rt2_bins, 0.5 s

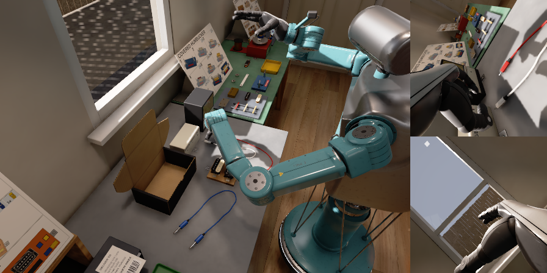R 523 62 1296, 53 84 12, 82 -54 16, 96, tips 15 -12 123, 21 106 124, 4 106 125. L 626 133 846, 38 2 -92, -22 97 -7, 15, tips 17 -26 106, 17 -68 108, 6 -43 74. Base. Camera 230 875 1619, 35 -64 -69, -88 -47 -2

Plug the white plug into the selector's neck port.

0 128 128 128 128 128 128 0 128 128 128 128 128 128 128 128 128 130 125 118 138 129 112 214 128 128 128 128 128 128 128 128 128 128 128 128
